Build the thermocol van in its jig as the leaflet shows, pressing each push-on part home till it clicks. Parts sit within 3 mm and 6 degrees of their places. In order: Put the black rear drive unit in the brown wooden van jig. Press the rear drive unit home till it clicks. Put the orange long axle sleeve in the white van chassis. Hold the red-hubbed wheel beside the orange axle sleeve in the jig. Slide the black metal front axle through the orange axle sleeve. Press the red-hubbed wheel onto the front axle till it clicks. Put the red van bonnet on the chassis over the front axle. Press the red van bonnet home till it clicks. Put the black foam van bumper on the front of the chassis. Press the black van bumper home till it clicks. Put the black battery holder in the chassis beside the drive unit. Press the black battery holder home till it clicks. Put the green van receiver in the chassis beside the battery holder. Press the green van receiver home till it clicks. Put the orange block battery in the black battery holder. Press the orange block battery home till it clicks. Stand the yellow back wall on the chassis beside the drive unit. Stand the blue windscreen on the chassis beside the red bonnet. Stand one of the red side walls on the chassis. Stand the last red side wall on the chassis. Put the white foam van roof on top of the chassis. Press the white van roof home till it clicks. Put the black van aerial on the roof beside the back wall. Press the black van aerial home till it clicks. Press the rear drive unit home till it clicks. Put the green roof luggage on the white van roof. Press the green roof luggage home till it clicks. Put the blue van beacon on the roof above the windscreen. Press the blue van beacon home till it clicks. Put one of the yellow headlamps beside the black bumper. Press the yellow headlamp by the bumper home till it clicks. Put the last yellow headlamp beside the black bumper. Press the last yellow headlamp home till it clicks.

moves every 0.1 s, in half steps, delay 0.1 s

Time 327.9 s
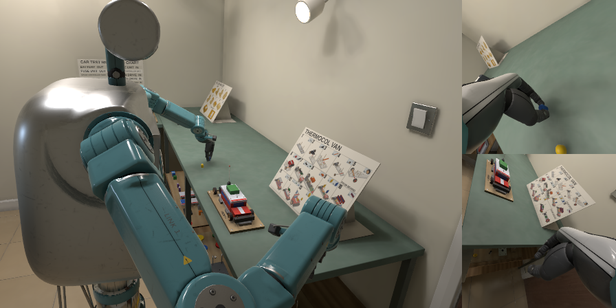C520 R552623394500600500544500590008t516530624i515563625m507544575e498579317 L479637618501600500464500407003t515467624i516442625m506456569e412558560

L554420457497530501500m500500497
L566434448497530501500
L572444444500528500500
L574454436500528500500m500500497
L575460432500530500500
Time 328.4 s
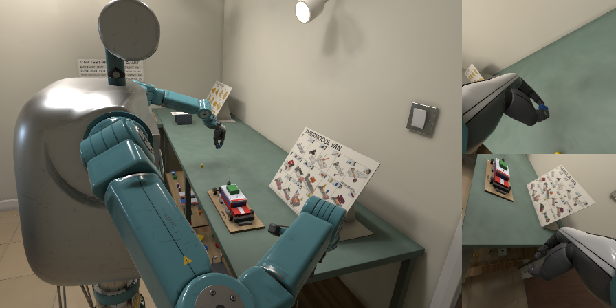C520 R552623394500600500544500590008t516530624i515563625m507544575e498579317 L494621605500600500442500418003t515467624i516442625m506456566e413555561

L575466428498530499500
L570470422498528499500m500499498
L566474417500528500500
L559478412500528500500e532498500
L550482407500528500500e530498499
